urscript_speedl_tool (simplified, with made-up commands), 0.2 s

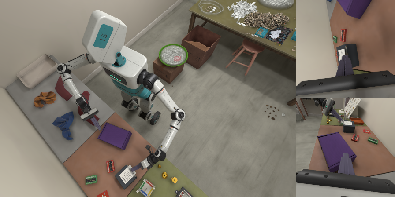R -478 1151 292, 42 62 -66, -84 0 -54, 0. L -193 1183 -9, -77 54 -34, 42 83 37, 0. Base. Camera 1280, -6 90 43, 100 7 0

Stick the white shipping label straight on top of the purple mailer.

right: speedl(in_tool([0.000, 0.000, 0.000, 0.00, 0.00, 0.00]), a=5)
right: rq_move(255)
left: speedl(in_tool([0.003, -0.003, -0.005, -0.02, -0.01, 0.00]), a=5)
left: rq_move(255)
set_base([0.000, 0.000, 0.00])
